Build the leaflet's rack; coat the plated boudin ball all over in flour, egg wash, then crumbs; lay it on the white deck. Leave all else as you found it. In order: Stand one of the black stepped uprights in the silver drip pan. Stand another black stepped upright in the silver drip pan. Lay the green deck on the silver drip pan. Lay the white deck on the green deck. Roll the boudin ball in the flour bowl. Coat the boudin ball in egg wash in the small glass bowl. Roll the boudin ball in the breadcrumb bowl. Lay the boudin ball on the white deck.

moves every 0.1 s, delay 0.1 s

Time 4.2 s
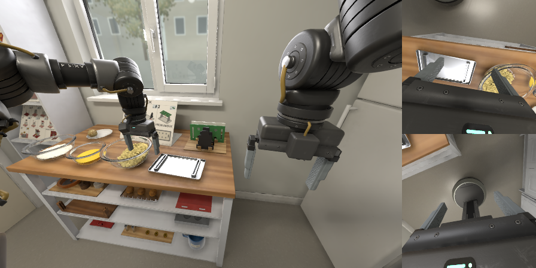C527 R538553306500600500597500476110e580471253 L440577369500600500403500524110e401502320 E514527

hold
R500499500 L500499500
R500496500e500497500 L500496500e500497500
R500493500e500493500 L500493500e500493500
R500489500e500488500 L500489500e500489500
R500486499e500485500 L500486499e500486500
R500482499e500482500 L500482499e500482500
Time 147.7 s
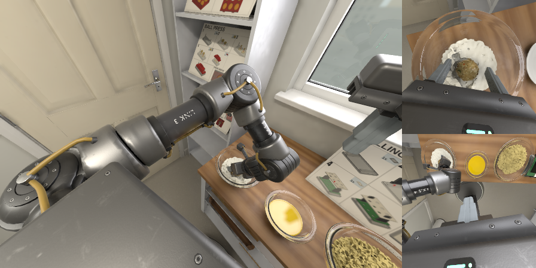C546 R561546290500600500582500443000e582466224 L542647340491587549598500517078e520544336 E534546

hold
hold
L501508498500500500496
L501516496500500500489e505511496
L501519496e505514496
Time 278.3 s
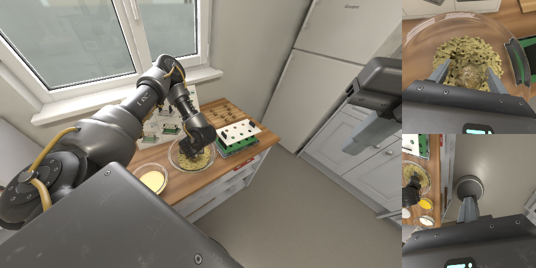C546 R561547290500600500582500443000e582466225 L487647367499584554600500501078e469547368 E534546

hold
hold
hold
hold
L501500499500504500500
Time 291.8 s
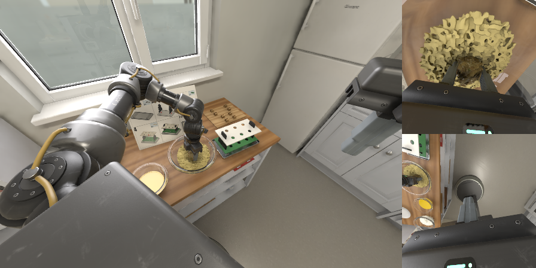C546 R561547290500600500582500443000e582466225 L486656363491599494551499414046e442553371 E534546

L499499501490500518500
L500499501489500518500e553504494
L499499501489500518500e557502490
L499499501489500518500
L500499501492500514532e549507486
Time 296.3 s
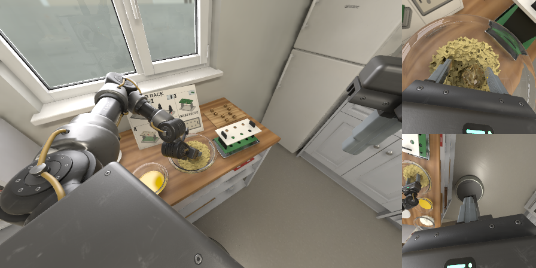C546 R561546290500600500582500443000e582466224 L488647366531578555587500451078e425561368 E534546

hold
hold
hold
hold
hold
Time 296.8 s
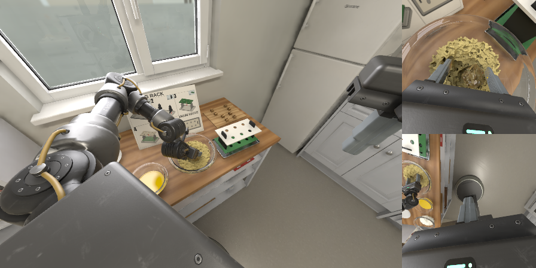C546 R561546290500600500582500443000e582466224 L488647366531578555587500451078e425561368 E534546

hold
hold
hold
hold
hold
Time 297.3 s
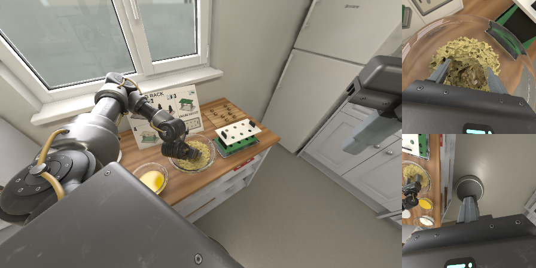C546 R561546290500600500582500443000e582466224 L488647366531578555587500451078e425561368 E534546

hold
hold
hold
hold
hold
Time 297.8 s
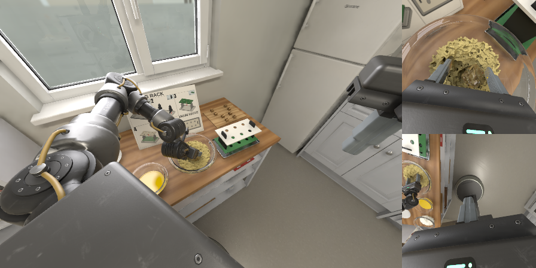C546 R561546290500600500582500443000e582466224 L488647366531578555587500451078e425561368 E534546

hold
hold
hold
hold
hold
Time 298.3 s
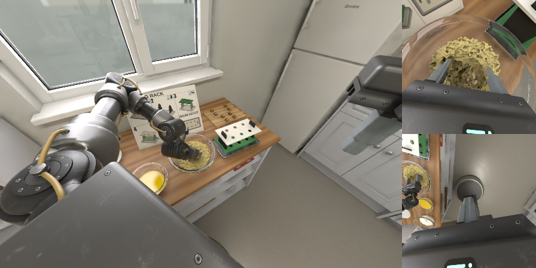C546 R561546290500600500582500443000e582466224 L488647366531578555587500451078e425561368 E534546

hold
hold
hold
hold
hold
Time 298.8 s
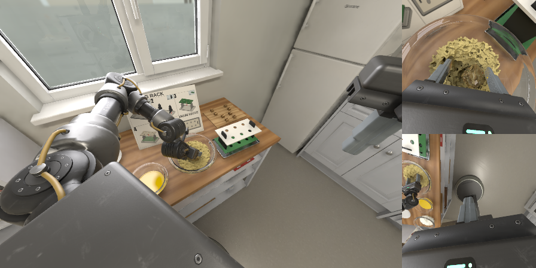C546 R561546290500600500582500443000e582466224 L488647366531578555587500451078e425561368 E534546

hold
hold
hold
hold
hold
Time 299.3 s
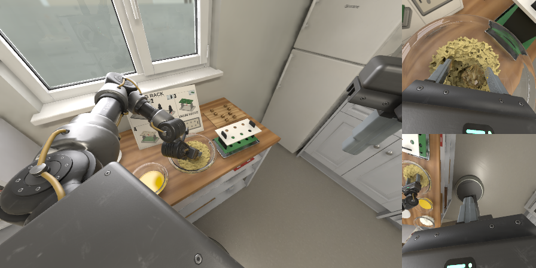C546 R561546290500600500582500443000e582466224 L488647366531578555587500451078e425561368 E534546

hold
hold
L506506491
L510513485500500500489
L510518486e531514504
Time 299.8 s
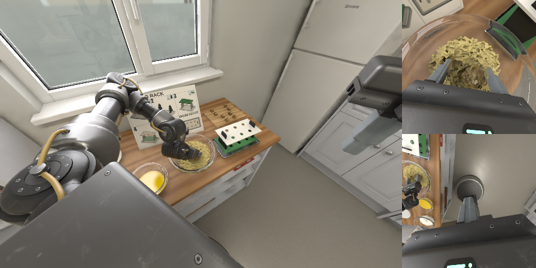C546 R561546290500600500582500443000e582466224 L490648364531578555587500451078e433562370 E534546

L505518494e503519497
L500512498e491514496
Le493506497
hold
L501499500500500500478
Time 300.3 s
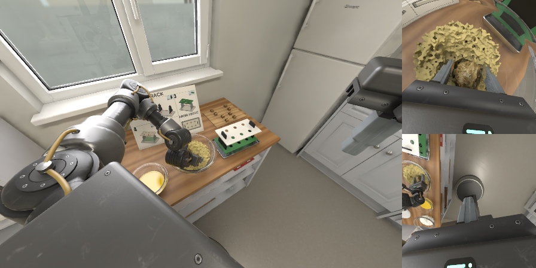C546 R561547290500600500582500443000e582466224 L492655362531578555587500451067e434567369 E534546

hold
hold
hold
L499500500499500500500
L499501499494500503500
